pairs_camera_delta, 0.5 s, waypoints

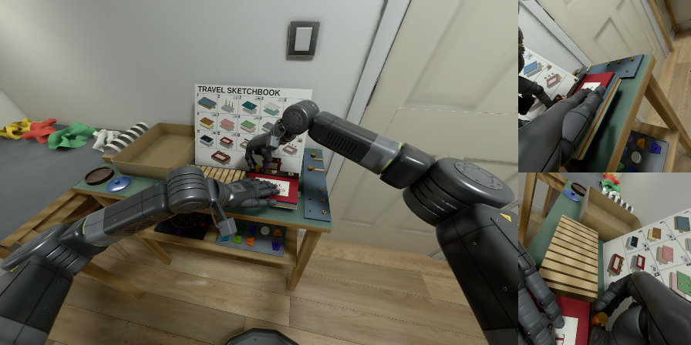R -3 -20 573, -3 74 68, -85 -38 37, 20, tips 15 29 124, 24 64 125, 6 65 125, -10 40 65, -21 39 59. L -25 117 498, 10 67 74, -77 52 -37, 30, tips 56 -104 75, 27 -143 97, 4 -154 102, -18 -145 98, -40 -123 85. Base. Head 4 33. Camera 1257, -1 -73 -68

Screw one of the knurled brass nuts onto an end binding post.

R: position x=-1 y=+0 z=+1 rotation rx=+0.6 ry=-5.7 rz=-5.1 grip=-9 thumb thumb_x=+0 thumb_y=+7 thumb_z=-1 index index_x=-1 index_y=-5 index_z=-1 middle middle_x=+0 middle_y=-5 middle_z=-1 ring ring_x=+0 ring_y=+0 ring_z=+0 little little_x=+0 little_y=+0 little_z=+0 | L: position x=-3 y=+9 z=+6 rotation rx=-2.9 ry=-1.9 rz=+1.9 grip=-15 thumb thumb_x=+0 thumb_y=+0 thumb_z=+0 index index_x=+0 index_y=+0 index_z=+0 middle middle_x=+0 middle_y=+23 middle_z=+19 ring ring_x=+0 ring_y=+1 ring_z=+1 little little_x=+0 little_y=+1 little_z=+1 | base forward=+0 left=+0 turn_left=+0.0
